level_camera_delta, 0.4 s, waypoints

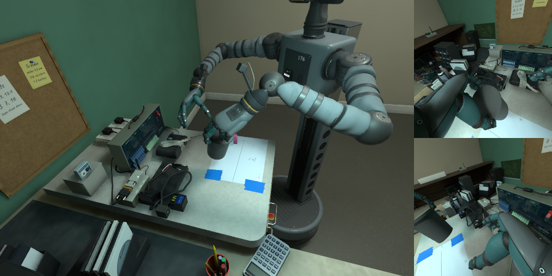R -79 481 743, 36 64 -68, -89 0 -46, 91, tips 15 -6 124, 21 100 125, 4 100 125, -12 100 122, -28 100 105. L 7 418 556, -20 91 37, 88 0 48, 77, tips 15 0 125, 24 -92 126, 6 -92 125, -10 -41 58, -21 -40 53. Camera 1455, -5 61 79, 100 8 0

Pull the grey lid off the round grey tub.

R500500501500500500499t500500500m500499500r500500500 L467495580526502514485t502461496i498520500m500519497r500500499l500499499
